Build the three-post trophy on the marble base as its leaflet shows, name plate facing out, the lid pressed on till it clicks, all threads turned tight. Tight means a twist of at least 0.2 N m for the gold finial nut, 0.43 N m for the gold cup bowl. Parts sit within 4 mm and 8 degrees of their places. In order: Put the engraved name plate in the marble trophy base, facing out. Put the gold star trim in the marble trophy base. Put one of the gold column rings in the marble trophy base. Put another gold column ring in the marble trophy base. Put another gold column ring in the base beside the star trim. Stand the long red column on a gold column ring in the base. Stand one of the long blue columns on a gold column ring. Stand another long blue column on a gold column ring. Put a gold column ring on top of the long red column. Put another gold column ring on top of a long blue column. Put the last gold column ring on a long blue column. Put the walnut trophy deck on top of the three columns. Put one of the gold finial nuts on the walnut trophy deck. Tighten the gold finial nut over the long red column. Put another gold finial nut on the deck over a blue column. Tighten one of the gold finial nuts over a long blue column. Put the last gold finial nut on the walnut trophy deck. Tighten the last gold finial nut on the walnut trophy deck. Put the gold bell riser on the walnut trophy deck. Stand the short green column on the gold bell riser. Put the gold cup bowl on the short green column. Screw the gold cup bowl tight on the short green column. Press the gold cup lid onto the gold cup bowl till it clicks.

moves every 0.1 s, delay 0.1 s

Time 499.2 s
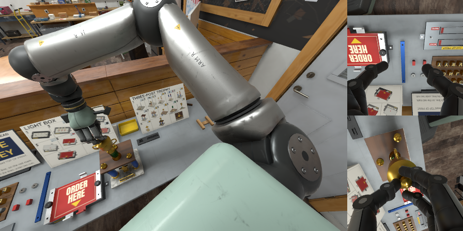C549 R424602313508598481525479405012t500485644i523499644m500514647r477500643e492512330 L331630242500600500406500466055t500537644i523398629m500464647r477397629e368538182

hold
hold
hold
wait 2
R502502500
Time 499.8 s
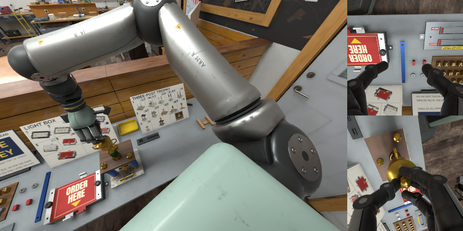C549 R424602313508598481525479405012t500485644i523499644m500514647r477499643e492512330 L331630242500600500406500466055t500537645i523398629m500464647r477397629e368538181

R502504500
R502506500
R502507500
R502509500m500482493
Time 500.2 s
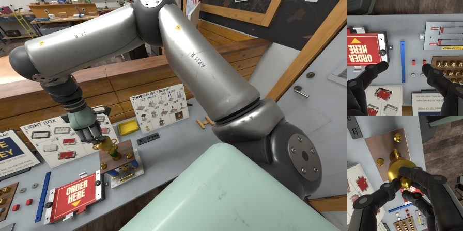C549 R424603313508598481525480405012t500486644i523499644m500516647r477499643e492513331 L331630242500600500406500466055t500537645i523398629m500464647r477397629e367538182

R502511500
R502512499t500509497m500487497
R501499500
R502499499
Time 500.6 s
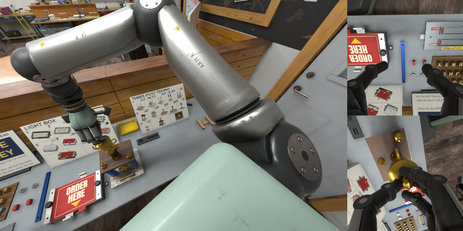C549 R423603314508598482525480405012t500488643i523499644m500517648r477499643e491513331 L331630242500600500406500466055t500537645i523398629m500464647r477397629e367538182

hold
Rt500507497i500499500m500485495
hold
hold
